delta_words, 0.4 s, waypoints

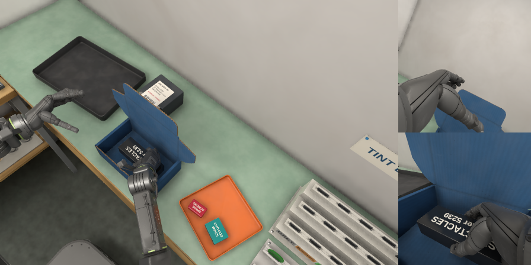R -140 944 421, -46 82 34, 60 0 80, 59, tips 13 5 104, 17 79 107, 3 75 105, -11 75 102, -22 89 85. L -269 618 402, 96 28 7, -2 28 -96, 81, tips 13 10 103, 18 -89 104, 3 -89 105, -11 -90 102, -24 -88 86. Base. Camera 981, 7 87 49, 100 -7 0

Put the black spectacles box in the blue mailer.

R down 9 tipaway 0 close 15t499511499i500501500m501494500r500499500l500499501 L left 1 tipaway 0 B500500500
